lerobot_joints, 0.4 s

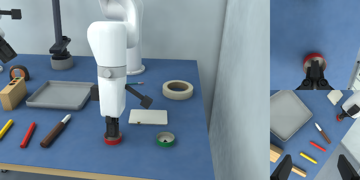R joints 33 -2 -1 129 37 40 -123, 452 -6 214, 5 50 -87, 77 54 35, 89. L joints 26 20 -19 133 22 17 69, 557 289 37, 21 -3 -98, 97 -14 21, 0. Camera 1128 361 454, -89 -1 -46, 0 100 -2
{"right_j1.pos": 33.3, "right_j2.pos": -2.2, "right_j3.pos": -0.7, "right_j4.pos": 128.9, "right_j5.pos": 37.4, "right_j6.pos": 40.2, "right_j7.pos": -122.7, "right_grip.pos": 100, "left_j1.pos": 25.5, "left_j2.pos": 20.0, "left_j3.pos": -18.9, "left_j4.pos": 132.5, "left_j5.pos": 22.5, "left_j6.pos": 17.4, "left_j7.pos": 69.0, "left_grip.pos": 0}

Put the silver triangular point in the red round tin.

{"right_j1.pos": 33.3, "right_j2.pos": -2.2, "right_j3.pos": -0.7, "right_j4.pos": 128.9, "right_j5.pos": 37.4, "right_j6.pos": 40.2, "right_j7.pos": -122.7, "right_grip.pos": 100, "left_j1.pos": 24.7, "left_j2.pos": 21.5, "left_j3.pos": -18.1, "left_j4.pos": 131.7, "left_j5.pos": 23.3, "left_j6.pos": 17.1, "left_j7.pos": 68.4, "left_grip.pos": 0}
